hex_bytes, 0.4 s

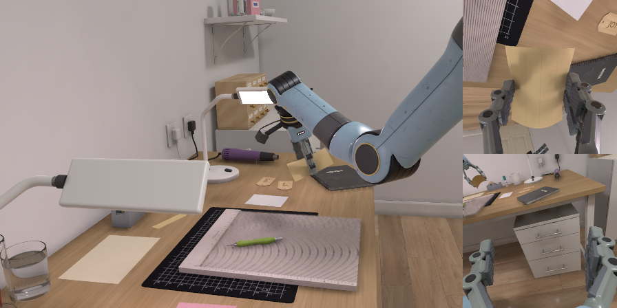R 849 363 1258, -94 12 31, 32 19 93, 104. L 183 324 1127, 28 89 36, -13 -33 93, 64. Camera 1214, -1 25 97, 100 6 0

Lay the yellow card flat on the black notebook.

80080080080080080000049DB707CF74D6CA74F656
